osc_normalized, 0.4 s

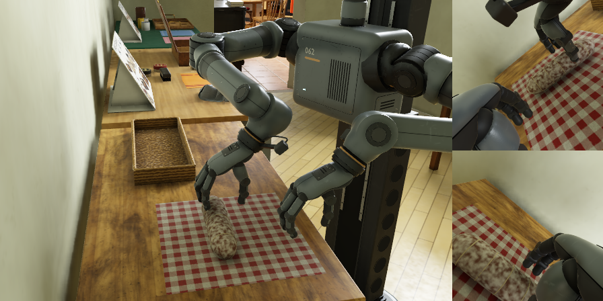R 525 104 78, 1 -1 -100, 93 -36 1, 63, tips 17 7 124, 27 87 125, 6 87 125, -16 87 121. L 450 292 96, 2 -1 -100, -93 38 -2, 61, tips 17 -8 124, 27 -86 125, 6 -86 124, -16 -86 121. Base. Camera 1006 827 578, -51 -76 -40, -83 55 1

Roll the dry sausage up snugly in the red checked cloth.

[-0.466, -0.157, 0.015, 0.003, -0.007, -0.014, -0.23, 0.000, 0.021, 0.000, -0.001, -0.014, 0.000, 0.000, -0.012, -0.001, 0.000, 0.000, 0.000, -0.003, 0.003, -0.051, 0.000, 0.000, 0.000, -0.28, 0.000, 0.000, 0.000, 0.000, 0.000, 0.000, 0.000, 0.000, 0.000, 0.000, 0.000, 0.000, 0.000, 0.000, 0.000]
